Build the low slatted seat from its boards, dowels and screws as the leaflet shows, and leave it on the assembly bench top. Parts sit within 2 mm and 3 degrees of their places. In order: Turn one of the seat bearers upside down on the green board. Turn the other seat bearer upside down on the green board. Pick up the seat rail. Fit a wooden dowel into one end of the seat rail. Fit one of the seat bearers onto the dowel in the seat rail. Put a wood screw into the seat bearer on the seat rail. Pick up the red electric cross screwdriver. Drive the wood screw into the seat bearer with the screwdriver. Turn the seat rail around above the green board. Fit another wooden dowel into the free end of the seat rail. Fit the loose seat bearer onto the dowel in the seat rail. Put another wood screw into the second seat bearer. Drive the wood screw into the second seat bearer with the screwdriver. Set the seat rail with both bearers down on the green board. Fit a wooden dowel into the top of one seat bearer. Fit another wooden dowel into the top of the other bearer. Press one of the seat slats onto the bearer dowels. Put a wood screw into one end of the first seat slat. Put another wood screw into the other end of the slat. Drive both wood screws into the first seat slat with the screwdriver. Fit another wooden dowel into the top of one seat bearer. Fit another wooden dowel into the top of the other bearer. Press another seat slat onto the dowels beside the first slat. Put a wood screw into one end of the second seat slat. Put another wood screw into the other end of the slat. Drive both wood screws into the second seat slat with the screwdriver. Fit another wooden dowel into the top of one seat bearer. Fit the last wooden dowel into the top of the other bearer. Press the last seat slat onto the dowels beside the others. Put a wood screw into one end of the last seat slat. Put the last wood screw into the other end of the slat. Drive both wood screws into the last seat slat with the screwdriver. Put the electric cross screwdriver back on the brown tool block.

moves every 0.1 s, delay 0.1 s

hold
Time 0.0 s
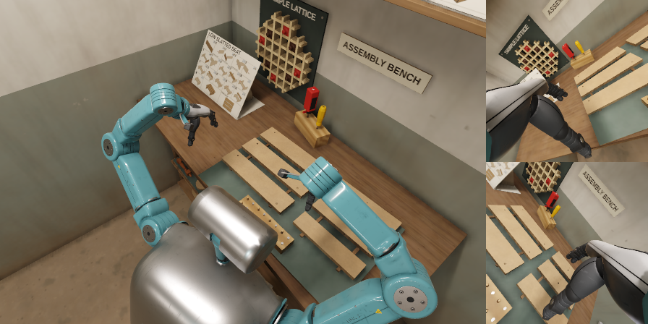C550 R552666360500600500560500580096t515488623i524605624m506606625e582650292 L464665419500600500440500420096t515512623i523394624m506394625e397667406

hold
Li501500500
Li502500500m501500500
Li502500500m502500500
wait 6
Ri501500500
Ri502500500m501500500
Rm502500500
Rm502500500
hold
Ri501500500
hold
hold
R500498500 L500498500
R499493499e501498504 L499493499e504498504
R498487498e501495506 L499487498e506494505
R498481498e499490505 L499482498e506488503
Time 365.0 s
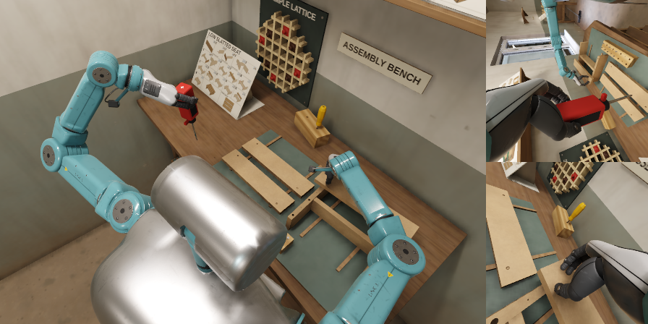C550 R576705403500600500531500595028t515525624i524568625m506568625e585657309 L456625414544562565417500556036t516479624i523428626m507429625e374645378

R501520499t501508499i499497499m500496499
Rt502515497i499494499m500493498
Rt502517496i499493499m500492498
Rt501498501i501503501m500504501
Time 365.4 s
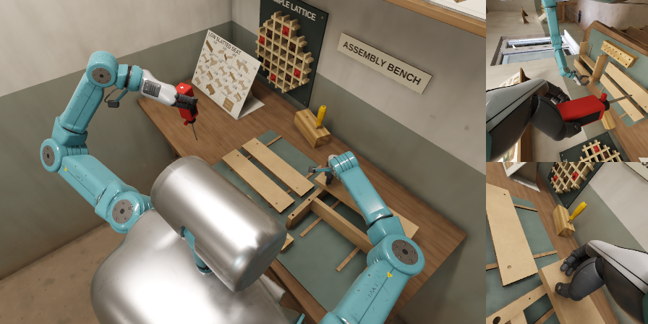C550 R576705403499600500531501595021t514528623i523564624m506563624e585657309 L456625413545562565417500556036t516479624i523428626m507429625e374645377

hold
Rt502496502
Rt502497502i500504501m500503501
R502516499m500503501
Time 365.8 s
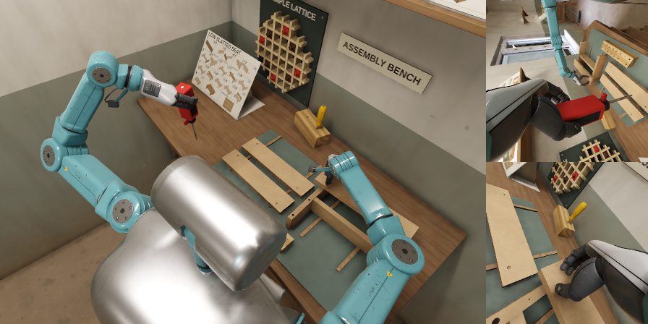C550 R576705403500600500531500595027t514525624i524567625m506567625e585657309 L456625414544562565417500556036t516479624i523428626m507429625e374645378

R502504499
R505493496t503498501i500502500m500502501
R516486487t502497501e515489483
R528483475t500499500i500499500m500499500
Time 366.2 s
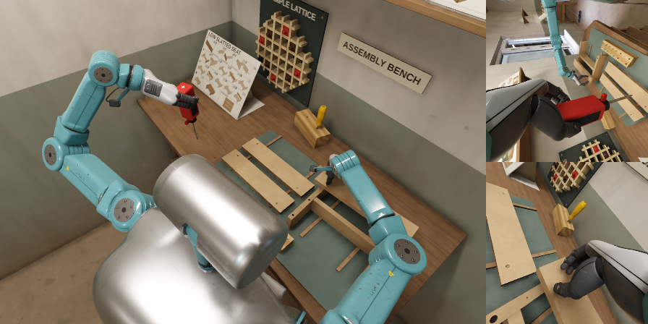C550 R577704402500600499531501595030t516524625i524570626m506570626e585656308 L456625415544562565417500556036t516479624i523428626m507429625e375646378

R538490464t499501500
R544498460
R547501459
R547500458
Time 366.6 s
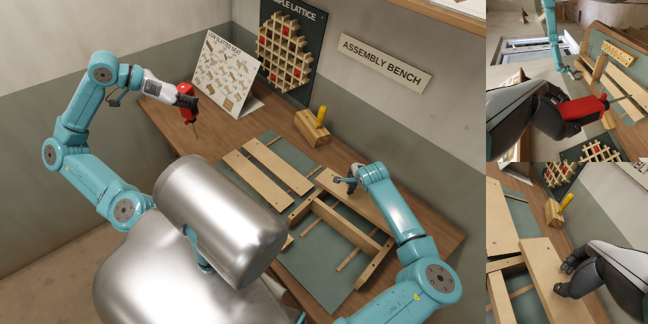C550 R594700387500600500532500595029t516525625i524568626m506569626e596654294 L456625414545562565417500556036t516479624i523428626m507429625e375645378

R546500458e516498458
R531500472
hold
hold
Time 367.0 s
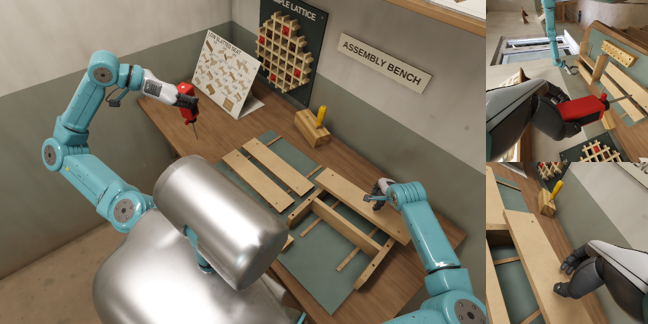C550 R609700374500600500532500595028t516525625i524568626m506569626e602654278 L456625414544562565417500556036t516479624i523428626m507429625e375645378

R499501501
hold
R500500499
R500497500
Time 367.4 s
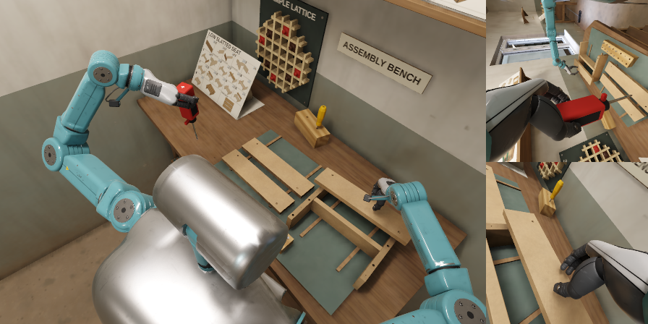C550 R609700374500600500532500595028t516525625i524568626m506569626e602654278 L456625414544562565417500556036t516479624i523428626m507429625e375645378

R500492500
R500492500
R500495500
hold
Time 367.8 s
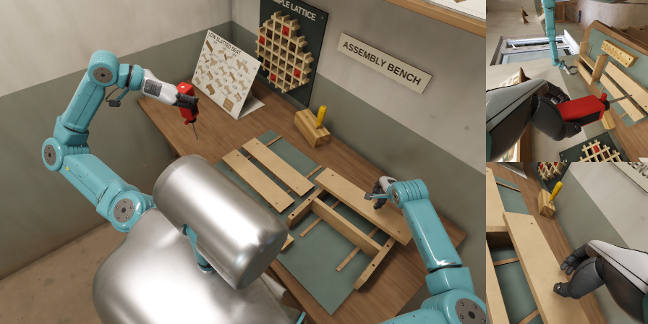C550 R609698374500600500532500595028t516525625i524568626m506569626e602653278 L456625414544562565417500556036t516479624i523428626m507429625e375645378

hold
hold
R523506480
R543511462
R546509459
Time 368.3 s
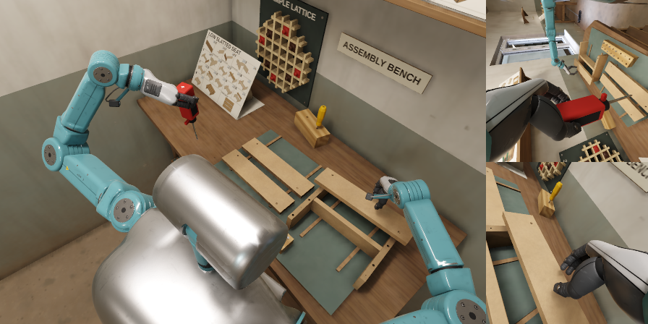C550 R612698371500600500531500595028t516525625i524568626m506569626e603653276 L456625414544562565417500556036t516479624i523428626m507429625e375645378

R534504469
R522504480
R515508487
R509510493500500500500
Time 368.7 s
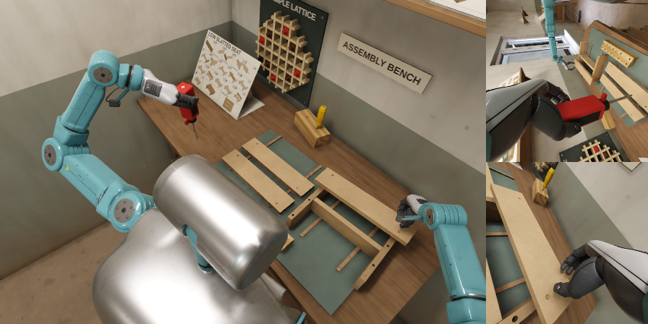C550 R628701357500600500531500595028t516525625i524568626m506569626e605655263 L456625414544562565417500556036t516479624i523428626m507429625e375645378

R503512497e500501498
R500513500
R500514500t499500499
R500517500t500501499
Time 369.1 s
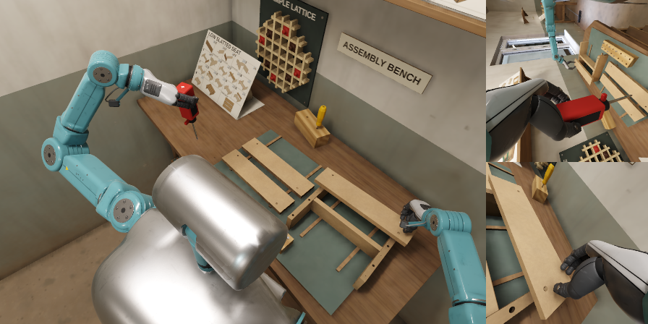C550 R629704356500600501531500595029t515524625i524568626m506569626e605656263 L456625414545562565417500556036t516479624i523428626m507429625e375645378

R500519499t500502499
R500520499
R500522499t501504500
R500523499
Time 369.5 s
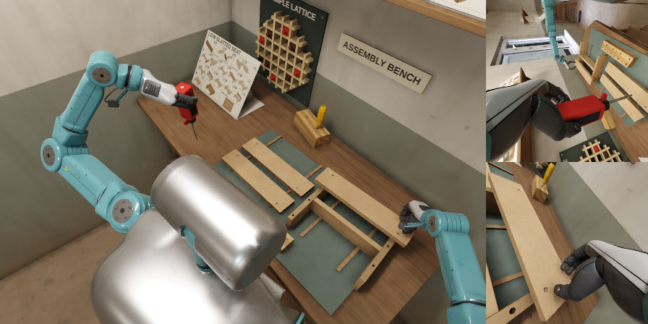C550 R629705356500600501532499595030t514523624i523568625m506568625e605656263 L456625414545562565417500556036t516479624i523428626m507429625e374645378

R500523498t501505500
hold
Rt501506500
R500523499t501507500i501502500m500501500
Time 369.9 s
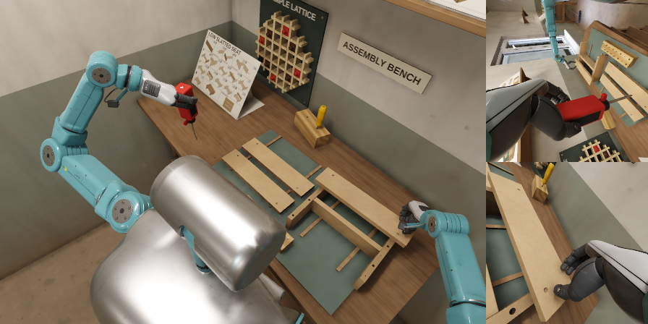C550 R629706356500600501532499595030t514523624i523567625m506568625e605657263 L456625414545562565417500556036t516479624i523428626m507429625e374645378

Rt502507500
hold
Rt502507500
R500523499t502508500
